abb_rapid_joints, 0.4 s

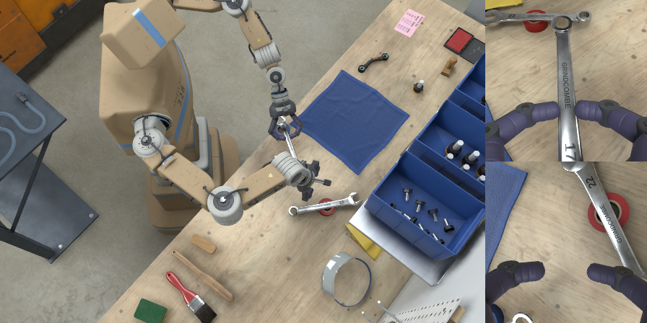R joints 98 50 -95 86 -69 -1 -119, 521 -349 114, 35 15 -92, -36 -89 -28, 38, tips 0 -27 129, 0 27 131. L joints 97 -9 -120 67 -14 12 -168, 452 -177 103, 13 -73 -67, -98 -17 0, 12, tips 0 15 130, 0 -13 131. Torso joints 555. Camera 314 -850 1609, -2 37 -93, 100 -7 -5
T_ROB_R: MoveAbsJ [98.1,50.0,-95.1,85.7,-68.9,-0.6,-119.1], vmax, fine, tool0;
T_ROB_R: g_MoveTo 37.6;
T_ROB_R: Set_thumb [0.0,-27.3,129.5];
T_ROB_R: Set_index [0.0,26.8,131.0];
T_ROB_L: MoveAbsJ [96.7,-9.2,-120.0,66.9,-13.8,12.3,-168.0], vmax, fine, tool0;
T_ROB_L: g_MoveTo 11.9;
T_ROB_L: Set_thumb [0.0,15.4,129.8];
T_ROB_L: Set_index [0.0,-13.1,130.7];
Set_torso [554.8];

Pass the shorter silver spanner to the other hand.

T_ROB_R: MoveAbsJ [103.4,43.1,-101.5,76.1,-71.8,14.9,-106.5], vmax, fine, tool0;
T_ROB_R: Set_index [0.0,27.3,131.1];
T_ROB_L: MoveAbsJ [96.6,-9.2,-120.0,66.9,-13.7,12.2,-168.1], vmax, fine, tool0;
T_ROB_L: g_MoveTo 0.0;
T_ROB_L: Set_thumb [0.0,-0.2,119.6];
T_ROB_L: Set_index [0.0,11.1,113.4];
Set_torso [555.8];
